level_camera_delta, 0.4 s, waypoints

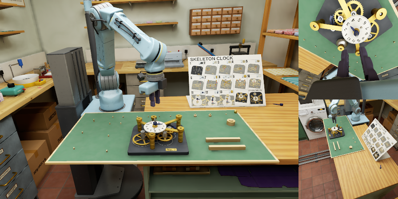R 16 301 718, 4 100 1, -61 3 -79, 22. Base. Camera 482, -2 38 93, 100 5 0

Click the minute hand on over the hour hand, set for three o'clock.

R546485608501467465500 B500500500
